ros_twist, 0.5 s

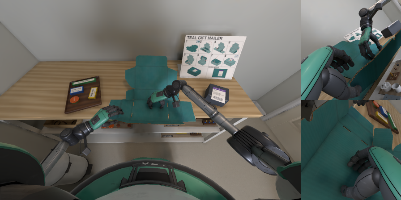R 448 -16 18, 1 1 -100, 3 100 1, 44, tips 14 17 124, 21 77 126, 4 77 125, -12 77 122, -27 80 109. L 349 190 60, 49 -54 -68, -47 50 -73, 45, tips 15 -17 124, 22 -77 125, 4 -77 126, -12 -77 122, -28 -80 110. Base. Head 2 50. Camera 99 4 561, 60 3 -80, 4 -100 0

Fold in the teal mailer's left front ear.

right_twist: {linear: {x: 0.000, y: 0.000, z: 0.000}, angular: {x: 0.00, y: 0.00, z: 0.00}}
right_gripper: {position: 0.051}
right_thumb: {thumb_x: 0.000, thumb_y: -0.002, thumb_z: -0.003}
right_index: {index_x: 0.000, index_y: 0.000, index_z: 0.000}
right_middle: {middle_x: 0.000, middle_y: 0.002, middle_z: 0.000}
right_ring: {ring_x: 0.000, ring_y: 0.000, ring_z: 0.000}
right_little: {little_x: 0.000, little_y: 0.000, little_z: 0.000}
left_twist: {linear: {x: 0.070, y: -0.137, z: 0.054}, angular: {x: -0.08, y: -0.04, z: -0.77}}
left_gripper: {position: 0.045}
left_thumb: {thumb_x: 0.000, thumb_y: 0.000, thumb_z: 0.000}
left_index: {index_x: 0.000, index_y: 0.000, index_z: 0.000}
left_middle: {middle_x: 0.000, middle_y: 0.000, middle_z: 0.000}
left_ring: {ring_x: 0.000, ring_y: 0.000, ring_z: 0.000}
left_little: {little_x: 0.000, little_y: 0.000, little_z: 0.000}
cmd_vel: {linear: {x: 0.000, y: 0.000}, angular: {z: 0.000}}
head: {pan: 0.00, tilt: 0.00}
